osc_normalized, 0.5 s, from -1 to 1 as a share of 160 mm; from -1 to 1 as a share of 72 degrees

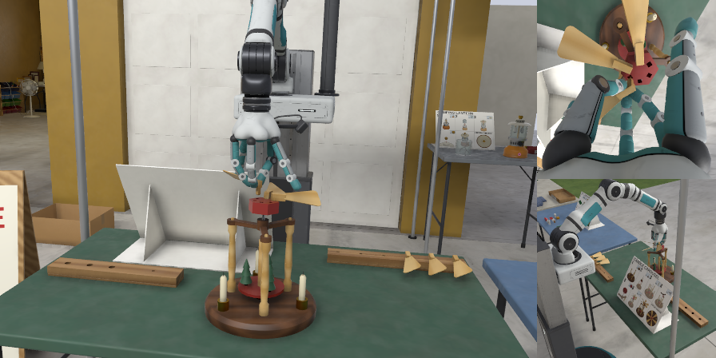R 719 63 294, 1 1 -100, 78 -62 0, 9, tips 0 -13 146, 95 -31 143, 7 10 147, -7 10 146, -89 -29 145. Base. Camera 1734 235 529, -97 -14 -22, -15 99 3

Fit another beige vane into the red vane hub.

[0.005, -0.008, -0.080, 0.005, -0.004, 0.011, 1.00, 0.000, 0.000, 0.000, 0.000, 0.000, 0.000, 0.000, 0.000, 0.000, 0.000, 0.000, 0.000, 0.000, 0.000, 0.000, 0.000, 0.000, 0.000]
